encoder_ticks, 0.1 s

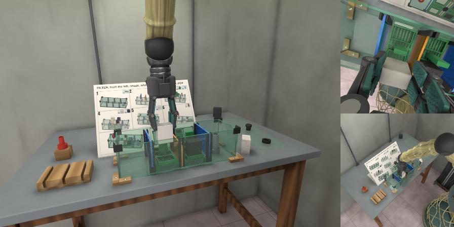R joints 145 -11 -28 127 46 -34 -6, 556 -374 159, -1 0 -100, -80 -60 0, 49. Torso joints 622. Base. Camera 337 138 341, 34 -90 -27, -94 -34 -3
3703,1922,1730,3495,2572,1658,1981,49,622,0,0,2048

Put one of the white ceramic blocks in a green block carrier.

3675,1953,1755,3498,2593,1712,1964,40,622,0,0,2048
